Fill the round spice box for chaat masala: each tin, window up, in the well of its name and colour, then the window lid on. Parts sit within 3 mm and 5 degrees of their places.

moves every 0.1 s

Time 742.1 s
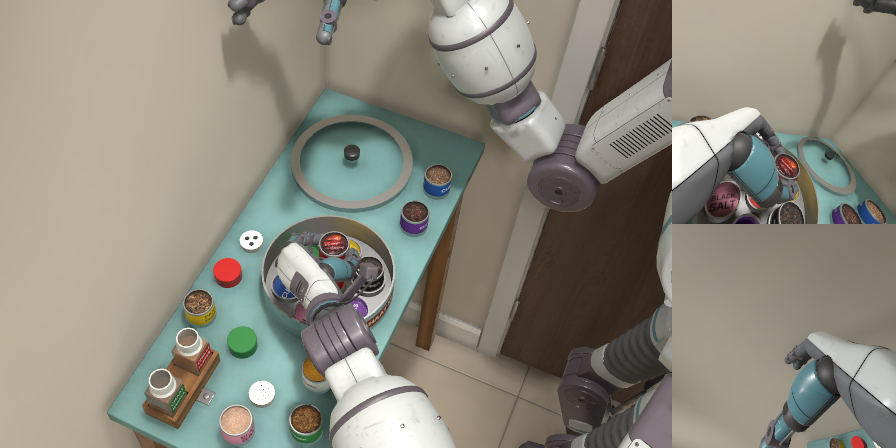C554 R477694477448509415416511553119t521486652i530630654m506630655e594778479 L491784440537557573589500454027t521474653i522410654m509444579e547749287

L490504489
L497503497
L500502500
hold
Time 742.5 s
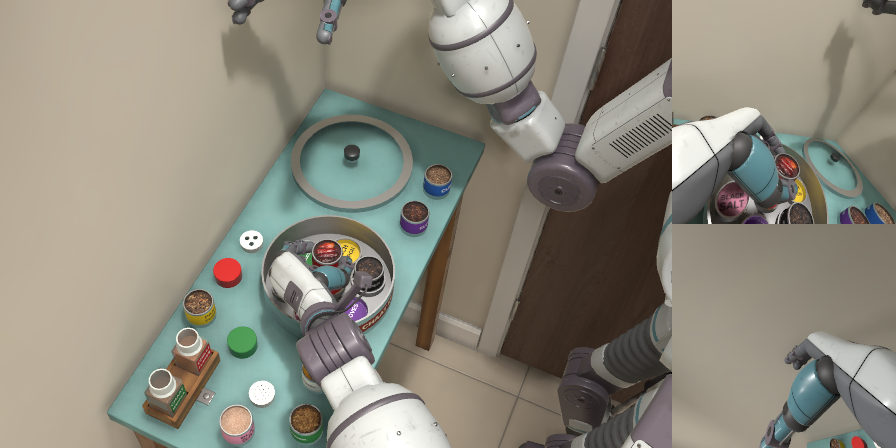C554 R477693477447509415416511553119t521486652i530630654m506630655e594778479 L490785439536557574590500456027t521474653i522410654m509444579e547748286

hold
L501501500
L501509501
L501518501
L501524501
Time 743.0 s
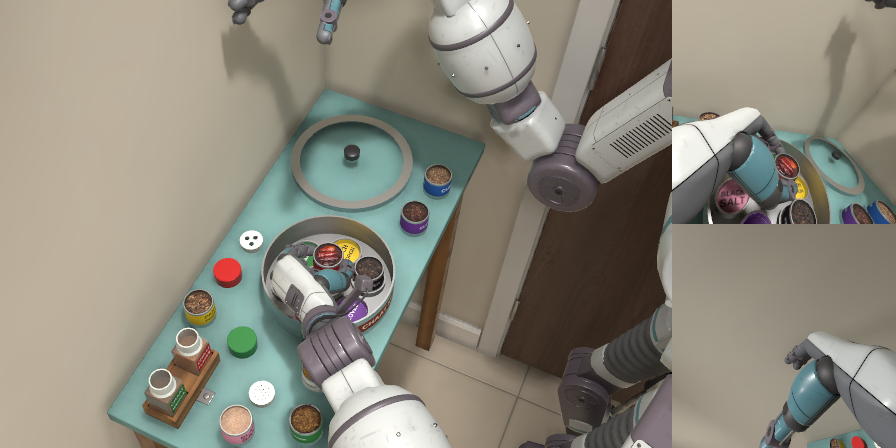C554 R477693477447509415416511553119t521486652i530630654m506630655e594778479 L490789439537557573589500455027t522474653i522410654m509444579e548749287

L500525500
L500522500
L500517500
L500512500
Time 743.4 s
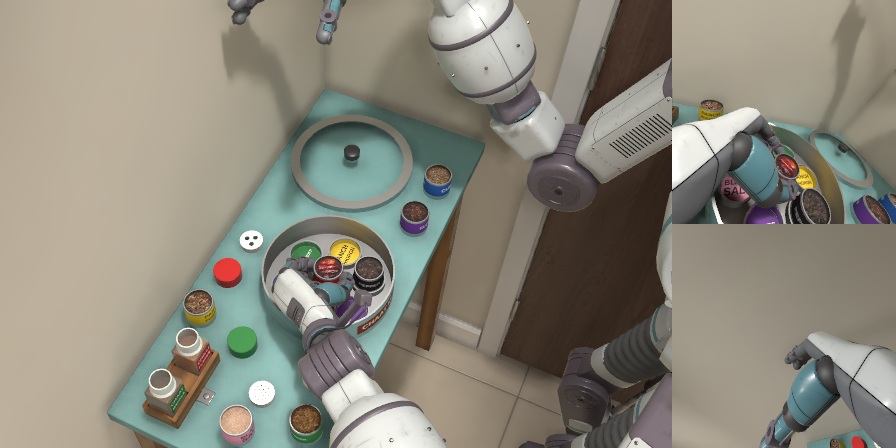C554 R477693477447509415416511553119t521486652i530630654m506630655e594778479 L490798439536557574590500455027t522474653i522410654m509444579e549751288

L500509500
L500504500
hold
hold
